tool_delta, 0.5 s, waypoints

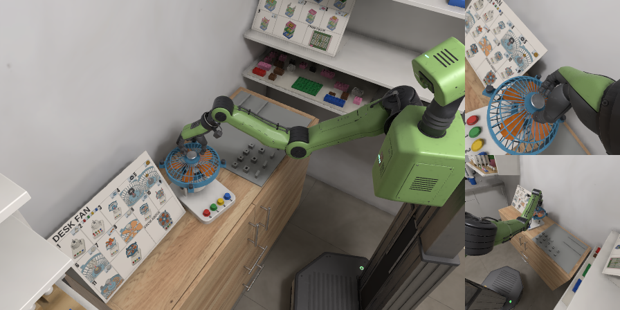R -132 1008 924, 0 100 -2, -99 0 13, 46, tips 15 16 124, 24 78 126, 7 77 125, -10 40 66. Base. Camera 2041, 1 74 67, 100 -1 0

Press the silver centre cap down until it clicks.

R496477502501498497499t500500500i500500500m500500500r500500500 B500500500
